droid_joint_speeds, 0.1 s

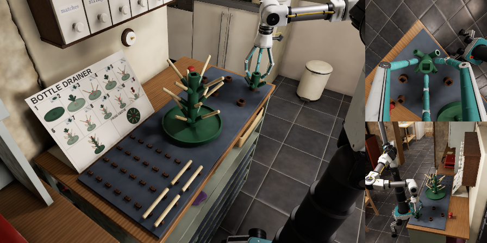R joints 113 120 -127 120 72 -82 -81, 228 -622 102, 0 0 -100, 7 100 0, 52, tips 0 -33 199, 28 16 199, -28 16 200. Torso joints 532. Camera 333 480 723, 17 -73 -66, -97 -23 0

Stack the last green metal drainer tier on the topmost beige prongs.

[-0.01, -0.03, -0.05, -0.02, -0.01, 0.06, 0.02, 0.70, 0.000, 0.000, 0.000, 0.000, 0.000, 0.000, 0.000, 0.000, 0.000, 0.000]
